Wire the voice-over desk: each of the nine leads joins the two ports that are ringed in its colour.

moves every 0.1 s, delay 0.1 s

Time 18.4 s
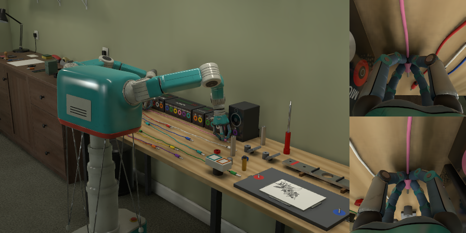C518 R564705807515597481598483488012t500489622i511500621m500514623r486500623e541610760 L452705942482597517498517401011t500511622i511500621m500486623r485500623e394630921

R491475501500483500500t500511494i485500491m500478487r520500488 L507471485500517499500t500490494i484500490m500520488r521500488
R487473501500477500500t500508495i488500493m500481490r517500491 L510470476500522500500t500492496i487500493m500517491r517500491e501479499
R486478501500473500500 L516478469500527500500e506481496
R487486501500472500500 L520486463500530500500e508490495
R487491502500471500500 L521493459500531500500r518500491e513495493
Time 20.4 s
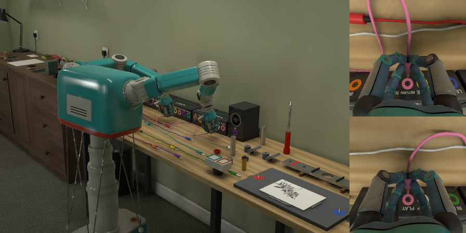C518 R549697813519597516508482598012t500489622i511500621m500514624r486500623e538604745 L491697884519597516402517511012t500511622i511500622m500486623r485500624e417626904

R507497504499500501500 L507497505
R514495509499499502500 L514495509499499501500
R514496511499499502500 L515496510
R511497509 L512497509499499501500
R509497507 L509497508
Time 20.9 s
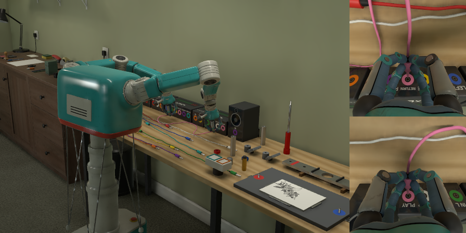C518 R554696817517598515508484598012t500489622i511500621m500514624r486500623e539605749 L496696887518597515402516510012t500511622i511500622m500486623r485500624e420628901

R508498507 L508498506
R508499507 L508499506
R509499507t500509496 L508499507
R509498507502500497500t500510495i487500492m500480489r518500490 L509498507502500497500
R510499507504500495500t500511494i485500491m500478487r520500488 L510499508504500495500t500489494i485500491m500520489r520500489
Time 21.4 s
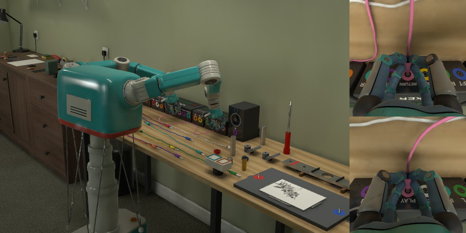C518 R558696821517597515507484598012t500489622i511500621m500514624r486500623e540605753 L500696891518597515402516509012t500511622i511500622m500486623r485500624e422629898

R510499507505500493500t500513493i483500490m500476486r522500487 L510499508505500494500t500488493i483500489m500522487r522500486
R512498509506500493500t500514492i482500489m500475485r523500486e500499502 L511499509505500494500t500487492i481500488m500523486r524500485
Rt500513492e499497502 L508499507504500495500m500523485
hold
R506499504502500498500
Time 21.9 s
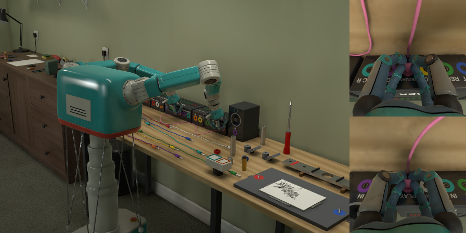C518 R560696823524595520506478597012t500489622i511500621m500515624r486500623e539605753 L503696893525595521403523510011t500511622i510500621m500486623r485500624e422629898

hold
hold
hold
hold
R504499500 L502498502
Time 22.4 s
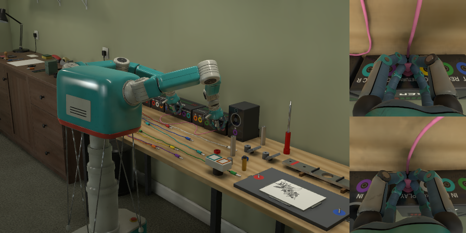C518 R560696823524595521505477597012t500489622i510500621m500515624r486500623e539605753 L503696893524595521403523510011t500511622i510500621m500486623r485500624e422629898

R501499498m500475484 L499498500e498495503
R500499497t500508495i489500493m500481488r516500490 L499498499t500492495i488500493m500517490r518500489e500495501
Rt500498499i501500499m500495495r503500496 Lt500502499i501500499m500504496r505500496
Rt500491501i509500502m500504498r494500499 Lt500509501i510500502m500495499r495500499
Rt500490502i511500503m500506499r493500500 Lt500510502i511500503m500493500r494500500
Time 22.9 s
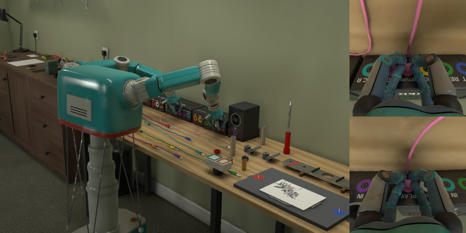C518 R560697823525594522505476597015t500488621i511500620m500516624r486500622e539605751 L503696893525594522403523510013t500512621i511500621m500485623r485500623e422628899

R500498498t500490502i511500503m500506500r492500501 Lt500510502i511500502m500493500r493500500
Rt500496501i506500502m500505500r495500501 L499499499500500500500t500504501i505500501m500495501r496500500
Rt500499500i502500500r498500501 Lm500498500
Rt500501500 Lt500499500
R499498499i499500500m500502501r501500500 L499498499i499500500
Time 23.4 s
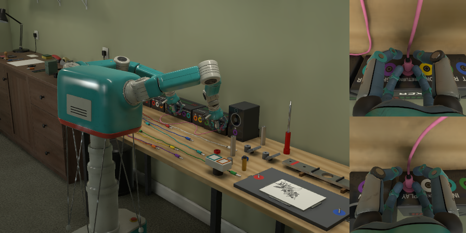C518 R560697822525594522505476597029t500478623i522500623m500520622r478500623e539605751 L503696893525594522403524510030t500522623i521500623m500479623r479500623e421628899

R498498499r501500500 L498498499m500501500
R498497498 L498497498
R497495497m500499500 L497495497
R495488495 L495487496
R493480493500502500500 L491480496500499500500
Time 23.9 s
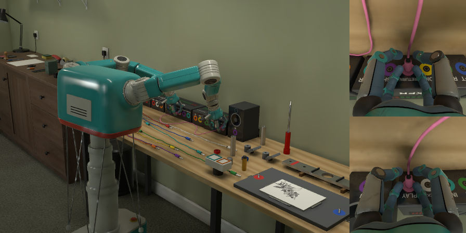C518 R559694821526594522505476597029t500479623i521500623m500522623r479500623e539604749 L501694892525594522403524510028t500521623i521500623m500480623r479500623e421626900

R494478488499508500500m500499500 L482478502500492500500
R498480482499515501500 L473480511500484500500
R502487477500523501500 L465487521500477500500e478484520
R505494473500528501500 L459494527500472500500e476488521
R506497471500530501500 L455497530499470500500e474493522
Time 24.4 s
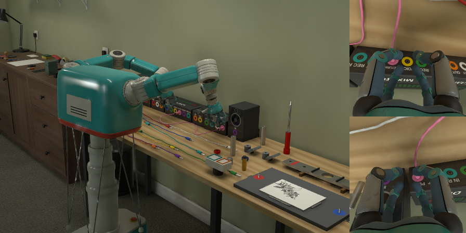C518 R559687812529595514532476592029t500479623i521500623m500521623r479500623e536602740 L488686898519594527404524484028t500521623i521500623m500480623r479500623e411618909

R506498471500530500500 L455499531499469500500e472494521
R506499471500530500500 L455499531499469500500e471495519
R507499472500530501500 L455498531499470500500e470496518
R507499472499530501500 L455499531499470501500e471498516
R507499472499530501500 L456499531500469501500e470497514
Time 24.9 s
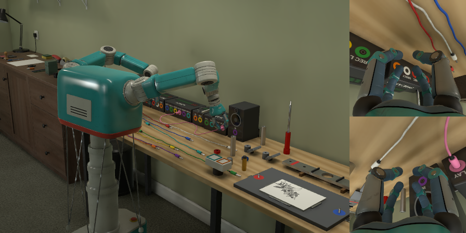C518 R563686797531595497576477560028t500479623i521500623m500521623r479500623e534602734 L463686915502595531428523434028t500521623i521500623m500480623r479500623e394615920

R506500471500531501500 L456499531500469500500e469498513
R506502471500530500500 L456500530500470500500e467498512
R507505472500529500500e499506492 L459504529499472500500
R507510474500527501500 L464510525499474500500
R505514480500520501500 L475514517500481501500
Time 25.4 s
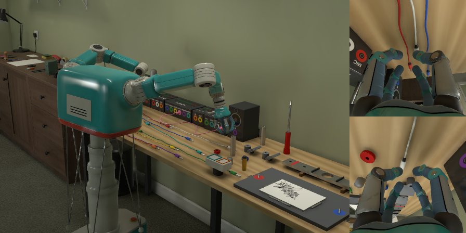C518 R567689781523596481597479510028t500479623i521500623m500521623r479500623e533605730 L439688932485596525475521406028t500521623i521500623m500480623r479500623e378616926

R503514488500512500500 L486515510500488501500
R501508495500506500500 L495509504
R500502498 L498503500500499500500
hold
hold
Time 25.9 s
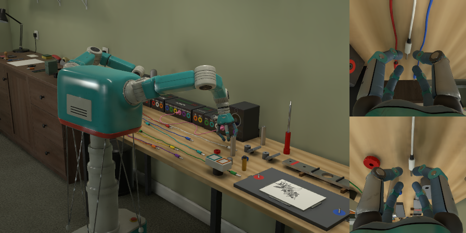C518 R568694776519596478598479493028t500479623i521500623m500521623r479500623e534606730 L434694935481596522490521403028t500521623i521500623m500480623r479500623e376618926

R501506502501499501500 L500510498498505498500
R503513505503498502500 L500522497496510497500
R503517505503498502500 L500525498497508497500
R502517503 L500520499498504498500t500495500i496500500m500503500r503500500
R501515500501499501500 L500512499i495500500m500504500r504500500
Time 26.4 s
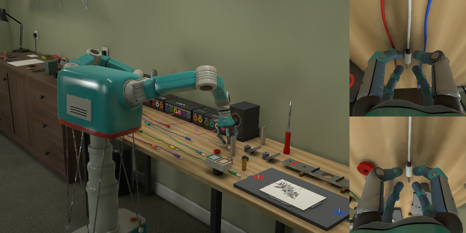C518 R569700778517597481598482495028t500479623i521500623m500521623r479500623e536608734 L434703935486597520480517403028t500521623i521500623m500480623r479500623e375624927

R500512499t500504500i495500500m500496500r504500500 L500505499t500495500i495500500m500504500
R499508499t500505500m500495500r505500500 L499501499t500495500i495500500m500505500r504500500
R500503500t500505500i494500500r505500500 L499502499t500495500i495500500m500505500r504500500
R500501500t500505500i495500500m500495500r505500500 L499502500i495500500r504500500
R500502499t500505500i495500500m500495500r505500500 Lt500501500i495500500m500499500r504500500
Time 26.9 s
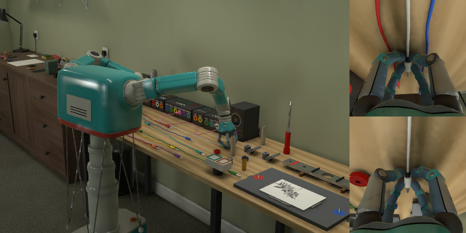C518 R569705779516597482598483496019t500484623i516500623m500517623r483500623e537609735 L434705934487597520480517404015t500513623i513500623m500485623r484500623e375625927

Rt500504500i495500500m500495500r503500500 Lt500497499i495500498m500506497r505500498
R500502499t500499500i499500500m500498499r502500499 Lt500491495i488500493m500515492r513500493
Rt500505497i491500495m500490494r511500494 L499502500t500485491i481500487m500523486r521500487
Rt500511494i483500490m500482489r519500489 Lt500485491i479500486m500523486r522500486
Rt500515491i479500486m500477486r524500485
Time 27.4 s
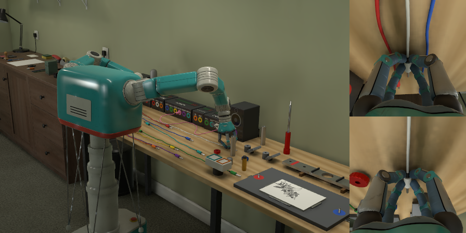C518 R569705779516597482598483496013t500488622i512500622m500514623r485500623e537610735 L434705934487597520480517404011t500510622i510500622m500486623r485500623e375625927

Ri480500487
Rt500513492
Rt500512493i481500488
hold
hold
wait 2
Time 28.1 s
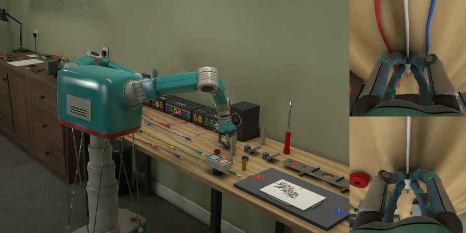C518 R569705779516597482598483496012t500489622i511500622m500514623r485500623e537610736 L434705935487597520480517404011t500510622i510500622m500486623r485500623e375625927

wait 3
R498490501500496500500 L502491498500504501500
R495479505500490500500i481501488m499478486r524501485 L505480496500509501500
R489472513500482500500t500508495i486500492m500484491r517500490 L508473494500517499500t500489494i483500490m500520489r519500489e500483499
R484473520500475500500 L510474492500524499500t500491495i487500492m500517491r516500491
R481480525500470500500r517500491 L511480491500528500500
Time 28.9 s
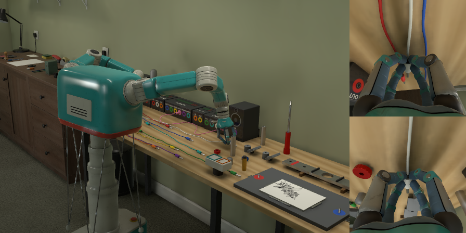C518 R565696784521597486596483520012t500489622i511500622m500514623r485500623e535607732 L438696932492597523457517411012t500511622i510500622m500486623r485500623e375619927

R479487528501468500500 L512487491500530500500
R478493528501468500500 L512492491500530500500i486500492
R478497529500468500500 L512495491500530500500
R478500529500468500500 L512498491500531500500e502497499
R478500529500468500500 L511500492500531500500
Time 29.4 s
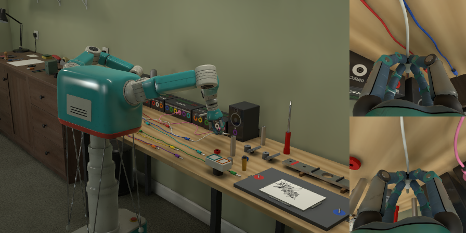C518 R555693799525597499571482568012t500489622i511500622m500514623r485500623e536606736 L444693928504597524419518444012t500511622i511500622m500486623r485500623e375617927

R478499529500468500500 L511499492500530500500
R478500529500468501500 L511500492499530500500
R481502529501469501500e505499520 L513503494499530500500
R485505529501472500500e505499524 L515505497500527500500
R495508524500481500500 L515507502500518500500
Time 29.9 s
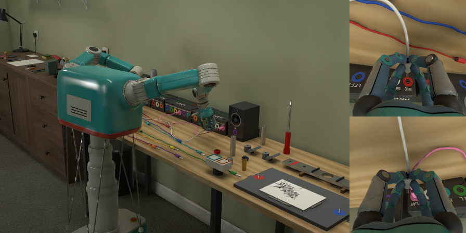C518 R543694815521597514521482596012t500489622i511500622m500514623r485500623e539606747 L451694925517597518402518496012t500511622i511500622m500486623r485500623e376619927

R504510517500490500500 L513510505500510500500
R505506509 L508506504
hold
hold
hold
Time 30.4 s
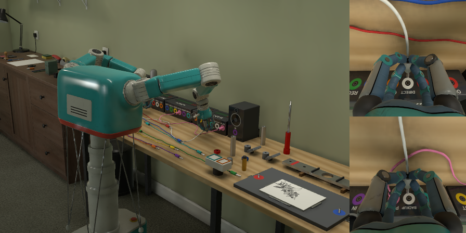C518 R544697822519597516507482598012t500489622i511500622m500514623r485500623e540607752 L456697926519597516402518510012t500511622i511500622m500486623r485500623e379621926

hold
hold
hold
R500498499
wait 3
R506497505500496500500 L507497505499500501500
R512496510500493500500 L514495511499501501500
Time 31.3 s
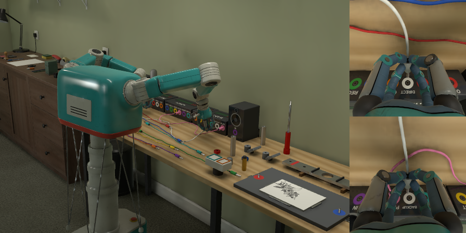C518 R545697823519597517505482598012t500489622i511500622m500514623r485500623e540607752 L457697927518597516402517509012t500511622i511500622m500486623r485500623e380622926

R512497510 L515496511
R509498508 L511497509500500500500
R507498507 L508498508
R508499508 L509499508
R509499508501499499500 L510499507501500499500
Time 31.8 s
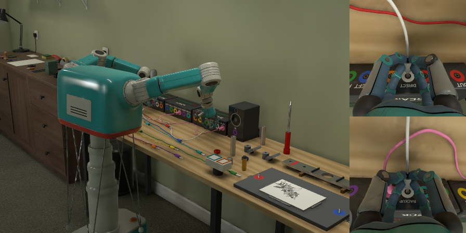C518 R550697827518597517502482598012t500489622i511500622m500514623r485500623e540608756 L463696932518597515402517510012t500511622i511500622m500486623r485500623e385624924

R510498509503499497500t500509495i485500491m500483490r518500490 L510498508503500497500t500490495m500518491r517500491
R510499509504500495500t500511494i483500490m500481489r520500488 L510499508504500495500t500488493i483500489m500520488r519500489
R511498510505500494500t500513493i481500488m500479487r522500487 L511499509505500493500t500487493i481500488m500522487r521500488e500500500
R509499508504500496500i480500487m500478486r524500486 L511499509504500494500t500486492i480500487m500523486r522500487e500499500
Re500498502 Le501498500
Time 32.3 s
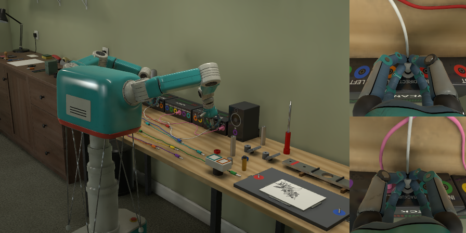C518 R554697830523595522500478598012t500489622i511500622m500514623r485500623e541609756 L467696935524595520403522511011t500511622i510500622m500486623r485500623e386624924

R505498504
hold
hold
L506498505502500497500
L508499506503500496500
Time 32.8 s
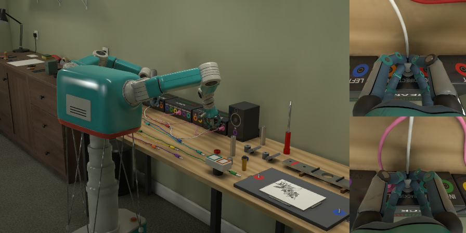C518 R554697830524595522500477597012t500489622i511500622m500514623r485500623e541608757 L467696935524595521403523511011t500511622i510500622m500486623r485500623e386624924

hold
hold
hold
L508498505
hold
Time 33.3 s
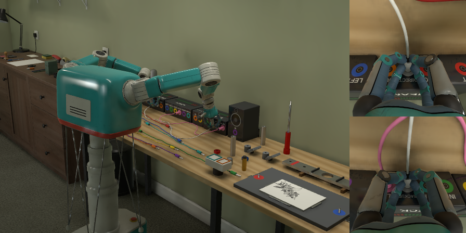C518 R554697830524595522500477597012t500489622i511500622m500514623r485500623e541608757 L467696936526594522404524511012t500511622i510500621m500486623r485500623e385624924

hold
hold
hold
hold
hold
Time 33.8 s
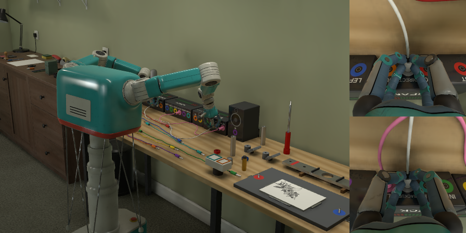C518 R554697830524595522500477597012t500489622i511500622m500514623r485500624e541608757 L467696936526594523403524510012t500511623i510500621m500486623r485500623e385624924

hold
hold
R502499502 L506498499
R500499500t500510495i485500492m500482491r519500490 L502498496i481500488
R499499499t500503498i495500497m500494497r507500497 L501498496t500491494i487500492m500516490r516500490
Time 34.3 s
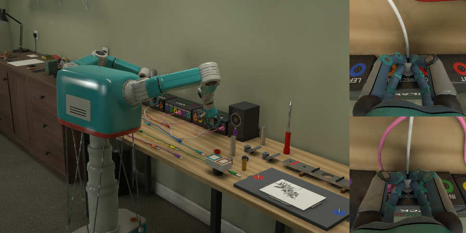C518 R554697830524594523500477597012t500489622i511500622m500514623r485500624e541608756 L467696936526594523404524511011t500511622i510500621m500486623r484500623e384623925

Rt500499500i501500500m500501500r499500500 Lt500501499i500500499m500503497r505500497
Rt500498500i502500500m500502500r498500500 Lt500508501i509500502m500494500r496500500
Rt500497500i503500500m500504500r496500500 Lt500509501i511500502m500492501r495500500
Rt500496500i504500500m500505500r495500500 Lt500509501i512500502m500492501r494500500
Rt500494501i507500501m500505500r495500500 Lt500504500i506500501m500495501
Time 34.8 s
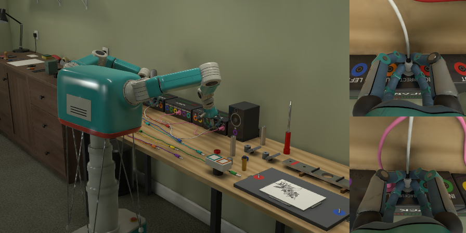C518 R553696830524594523500476597018t500486622i514500622m500517623r483500624e541608756 L467696936527593523404525511024t500519623i518500623m500482623r480500623e384623925

Rt500494501i507500501 Lt500501500i502500500m500499500
Rt500496501i505500501r499500500
Li499500500r501500500
L499499500
R499498499
L498498499
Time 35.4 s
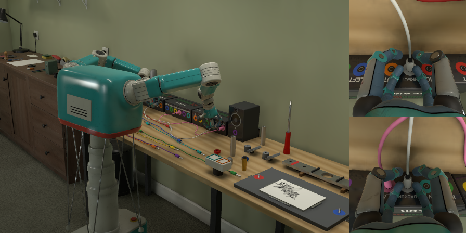C518 R553697830524594523500476597028t500480623i520500623m500521623r479500624e541608756 L467696936528593523404526511028t500521623i521500623m500479623r478500623e384623925

R498497498 L497497498
R497496497 L497495497
R497495497 L495487495
R498493498 L492479494500499500500
R497491497 L486477500500491500500
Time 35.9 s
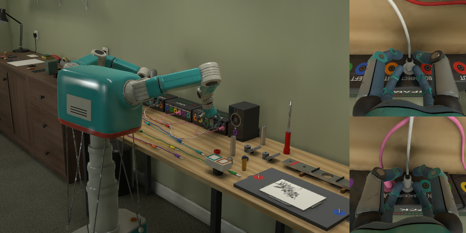C518 R552695829524594523500476597028t500480623i520500623m500521623r479500624e540607754 L465691934527593523404526511028t500521623i521500623m500479623r479500623e381620925

R496490497 L481481506500482500500
R496488496 L477488512499474500500
R495486495 L475494516498470501500e491494501
R493485494 L474498517499468501500e492495501
R491486492 L474498517499468500500e493497501
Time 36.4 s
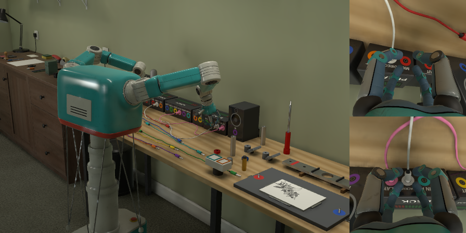C518 R550690827524594523499476597028t500480623i520500623m500521623r479500624e539605750 L454687940516594530408525471028t500521623i521500623m500479623r479500623e376616926

R489487490 L474498518499468500500e493498501
R488489489 L474500518499468501500e495501501
R489488490 L475499518499468500500e495500501
R490490491 L475501517499468500500
R492492492 L475505517499469500500
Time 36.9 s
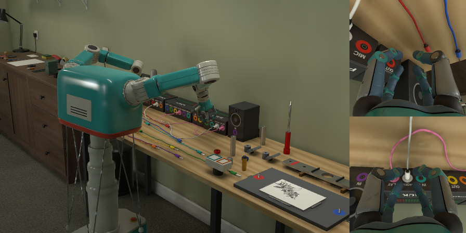C518 R545684822524594523499476597028t500480623i520500623m500521623r479500624e537603744 L439687950496595531441523422028t500521623i521500623m500479623r479500623e372616927

R494494494 L476509517499471501500
R495495495 L482513513499478501500
R496496496 L489514507499486500500
L494509503500494500500
hold
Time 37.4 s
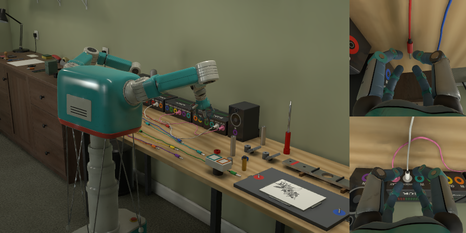C518 R542681820524594523500476597028t500480623i520500623m500521623r479500624e536602741 L429693956484596524477520405028t500521623i521500623m500479623r479500623e371620928

L500499499500500500500
hold
L500500499
L499506499499500499500
L498512498498499498500
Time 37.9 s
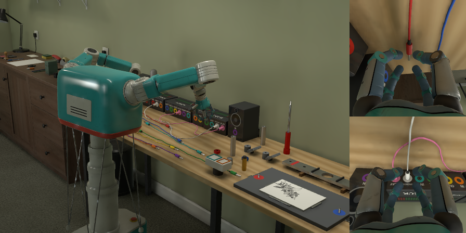C518 R542682820524594523500476597028t500480623i520500623m500521623r479500624e536602741 L429696956485596523478520404028t500521623i521500623m500479623r479500623e371621928

L498517498497499498500
L498519498497500498500e501509501
Re500498501 L499517498
L500511499t500496500i496500500m500504500r504500500
L500506500t500495500i495500500m500505500r505500500
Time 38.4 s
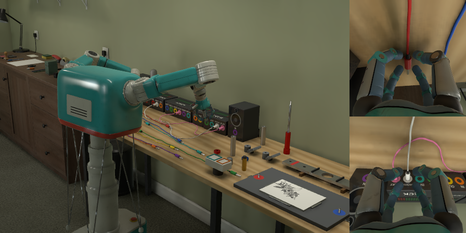C518 R542681820524594523499476597028t500480623i520500623m500521623r479500624e536602741 L429704956487597520479517404027t500520623i520500623m500480623r479500623e372625928

L499504500t500495500i495500500m500505500r505500500
L499503500t500495500i495500500m500505500r505500500
R499498500 L498503500t500496500i495500500m500505500r505500500
L498503500t500496501m500505500r501500500
L498503500t500501500i496500500m500500499
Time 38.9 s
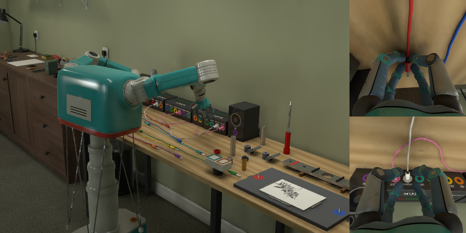C518 R542681820524594523500476597028t500480623i520500623m500521623r479500624e536602741 L429705956487597520479517404014t500512623i513500623m500485624r484500624e372625928

Lt500498499i495500498m500507497r508500497
L498504500t500492495i487500492m500516491r517500491
Lt500486492i481500487m500523486r524500486
Lt500486492i480500487m500524486r524500486
hold
Lr524500486
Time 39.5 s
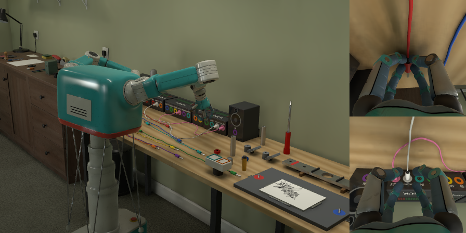C518 R542681820524594523500476597028t500480623i520500623m500521623r479500624e536602741 L429705956487597520479517404011t500511622i510500621m500486623r485500623e372625928

hold
hold
L499492498500504500500
L499481496500510500500
L501473495500518500500t500490494i484500490m500520488r521500488
L502473492499525500500t500492496i487500493m500517491r518500491
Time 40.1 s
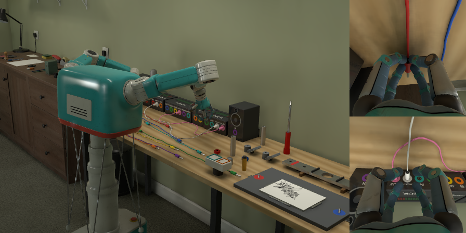C518 R542681820524594523500476597028t500480623i520500623m500521623r479500624e536602741 L429699954490597522465518408011t500511622i510500621m500486623r485500623e369622928

L502480492499529500500
L502487493500531500500
L502492493500531499500t500491495r518500490
L501495493500531499500
L500498493499531500500
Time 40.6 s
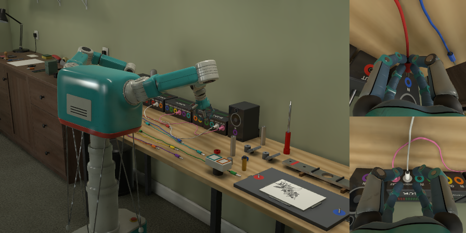C518 R542681820524594523500476597028t500480623i520500623m500521623r479500624e536602741 L431693951504597524421518442012t500511622i511500622m500486623r485500624e361618928

L501499493499531500500e492498500
L502500493500531500500e490496499
L502500494500531500500
L503502496500530500500
L507503498500528499500
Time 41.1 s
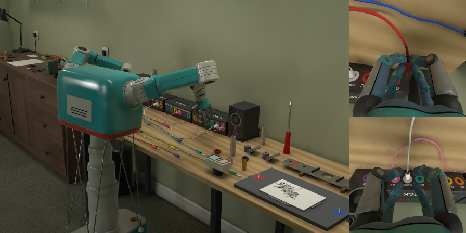C518 R542681820524594523500476597028t500480623i520500623m500521623r479500624e536602741 L433693948517597519402518495012t500511622i511500622m500486623r485500624e356618928

L509509502499519500500
L511510505500510500500
L508506504500505500500
hold
hold
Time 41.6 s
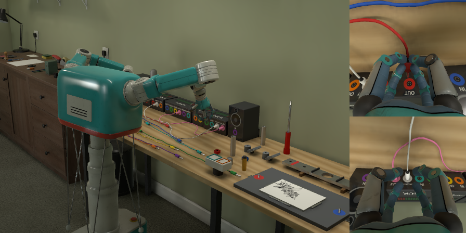C518 R542681820524594523500476597028t500480623i520500623m500521623r479500624e536602741 L437697949520597515403518515012t500511622i511500622m500486623r485500624e359622929

hold
L507495505500497501500
L514493511499495501500
L515494511499496501500
L511497509500498501500
